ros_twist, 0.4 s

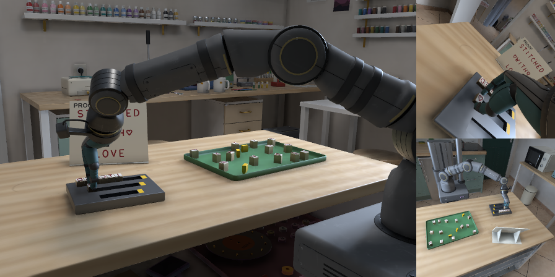R 494 430 39, 0 4 -100, 99 -13 -1, 13, tips 13 21 104, 13 55 106, 6 38 53. Base. Camera -278 658 307, 82 -53 -22, -54 -84 1

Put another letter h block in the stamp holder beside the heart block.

twist: {linear: {x: 0.034, y: -0.134, z: 0.064}, angular: {x: 0.00, y: 0.00, z: 0.10}}
gripper: {position: 0.016}
thumb: {thumb_x: 0.000, thumb_y: 0.000, thumb_z: 0.000}
index: {index_x: 0.000, index_y: 0.006, index_z: 0.000}
middle: {middle_x: 0.000, middle_y: -0.003, middle_z: 0.015}
cmd_vel: {linear: {x: 0.000, y: 0.000}, angular: {z: 0.000}}
